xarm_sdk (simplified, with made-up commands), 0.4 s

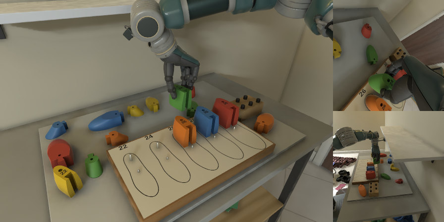R 531 -156 957, -16 5 -99, 3 -100 -5, 29, tips 15 23 124, 23 67 125, 7 66 125, -10 43 56, -22 42 51. Base. Camera 167 221 1226, 63 -56 -54, -67 -74 -1
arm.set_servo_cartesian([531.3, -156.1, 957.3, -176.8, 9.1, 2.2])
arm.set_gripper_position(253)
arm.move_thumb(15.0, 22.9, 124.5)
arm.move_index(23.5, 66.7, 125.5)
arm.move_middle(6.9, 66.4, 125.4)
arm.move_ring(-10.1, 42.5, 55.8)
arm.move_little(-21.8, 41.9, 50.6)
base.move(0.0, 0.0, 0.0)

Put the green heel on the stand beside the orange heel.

arm.set_servo_cartesian([494.5, -62.4, 947.4, -177.6, 9.2, -5.9])
arm.set_gripper_position(121)
arm.move_thumb(17.8, 50.5, 115.6)
arm.move_index(21.7, 52.7, 121.4)
arm.move_middle(6.0, 52.5, 119.5)
arm.move_ring(-10.3, 42.8, 55.6)
arm.move_little(-21.4, 41.9, 50.5)
base.move(-0.1, 0.0, 0.0)
